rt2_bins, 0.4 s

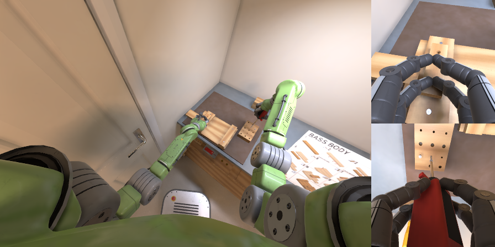R 604 -410 197, 24 -9 -97, 44 90 3, 10, tips 20 -10 143, 18 16 145, -18 25 146, -18 -21 145. L 608 -67 93, 77 -34 -54, -41 -91 0, 0, tips 18 5 146, 18 -8 147, -18 -7 146, -18 5 147. Base. Camera 104 5 793, 55 5 -83, 10 -100 0

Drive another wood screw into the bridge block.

0 132 151 157 128 128 135 255 128 128 128 128 128 128 128 128 128 128 128 128 128 128 128 128 129 128 255 128 128 128 128 128 128 128 128 128 128 128 128 128 128 128
